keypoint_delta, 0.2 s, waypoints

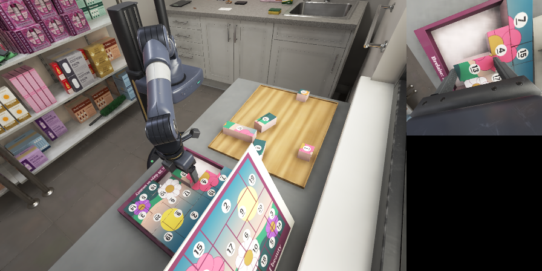R -124 583 433, 9 99 12, 80 0 -60, 86. Base. Camera 653, -7 69 72, 99 10 0

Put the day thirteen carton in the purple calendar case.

R500509499507500494492500505 B500500500
